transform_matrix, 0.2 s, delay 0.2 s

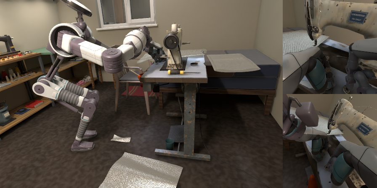R 763 -115 801, -1 2 -100, 96 28 0, 0, tips 29 55 100, 26 59 153, 8 54 93. L 820 -59 760, 18 -64 -75, -96 -27 0, 8, tips 25 -38 133, 27 -76 135, 9 -56 78. Base. Camera 522 -1602 1132, 6 92 -39, 99 -10 -8
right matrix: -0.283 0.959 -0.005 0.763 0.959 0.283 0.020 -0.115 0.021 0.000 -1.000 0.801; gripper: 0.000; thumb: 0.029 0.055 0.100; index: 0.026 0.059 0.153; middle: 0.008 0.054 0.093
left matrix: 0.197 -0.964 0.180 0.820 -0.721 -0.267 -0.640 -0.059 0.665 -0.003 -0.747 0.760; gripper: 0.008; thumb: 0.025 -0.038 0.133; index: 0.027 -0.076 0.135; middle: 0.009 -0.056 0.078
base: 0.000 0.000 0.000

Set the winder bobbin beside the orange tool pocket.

right matrix: -0.317 0.948 -0.001 0.765 0.948 0.317 -0.002 -0.117 -0.002 -0.001 -1.000 0.801; thumb: 0.030 0.055 0.099; index: 0.026 0.059 0.154
left matrix: 0.199 -0.963 0.180 0.820 -0.721 -0.268 -0.638 -0.059 0.663 -0.003 -0.748 0.759; gripper: 0.000; thumb: 0.025 -0.047 0.130; index: 0.028 -0.067 0.131; middle: 0.009 -0.056 0.079
